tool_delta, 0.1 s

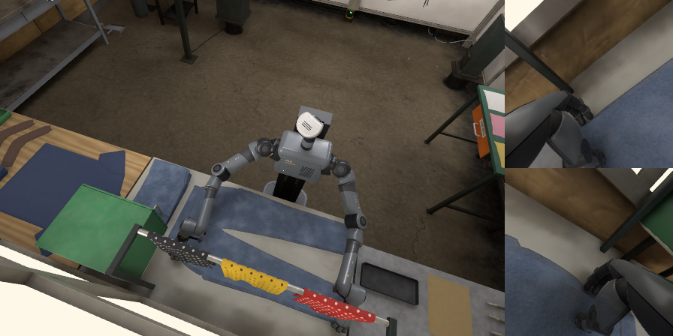R -319 1453 309, 1 100 0, -63 1 -78, 41, tips 17 18 123, 26 73 124, 6 77 124, -15 74 121. L 493 1453 1, 0 100 1, 30 -1 95, 56, tips 17 -8 124, 27 -81 125, 6 -81 125, -16 -81 121. Base. Camera 2290, 4 86 51, 100 -5 0

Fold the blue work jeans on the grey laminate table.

R499502505500500500484t500504500i500499499m500498500r500496500 L500499505500500500479t501479498i499509499m500504499r500505500 B500500500
